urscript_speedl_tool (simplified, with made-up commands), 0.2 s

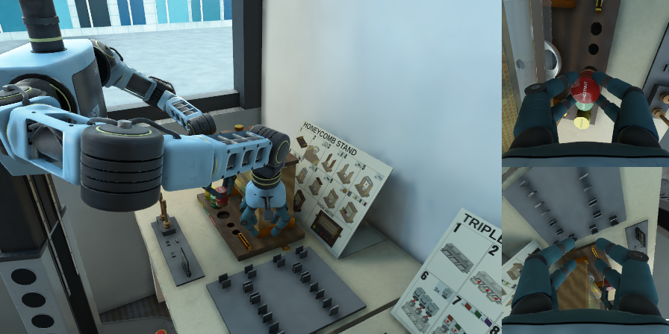R 29 496 635, 0 98 18, -100 0 -4, 27, tips 18 -22 131, 19 22 131, -19 22 131, -19 -22 132. L -96 599 939, 23 97 -6, -83 16 -54, 18, tips 19 17 129, 19 -17 130, -19 -18 130, -19 19 130. Base. Camera 717, 0 48 88, 100 0 0

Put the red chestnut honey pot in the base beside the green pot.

right: speedl(in_tool([0.000, 0.000, 0.000, 0.00, 0.00, 0.00]), a=5)
right: rq_move(192)
right: set_thumb([0.000, 0.000, 0.000])
right: set_index([0.000, 0.000, 0.000])
right: set_middle([0.000, 0.000, 0.000])
right: set_ring([0.000, 0.000, 0.000])
left: speedl(in_tool([-0.017, 0.012, 0.097, -0.02, 0.03, 0.11]), a=5)
left: rq_move(249)
left: set_thumb([0.000, 0.000, 0.000])
left: set_index([0.000, 0.000, 0.000])
left: set_middle([0.000, 0.000, 0.000])
left: set_ring([0.000, 0.000, 0.000])
set_base([0.000, 0.000, 0.00])
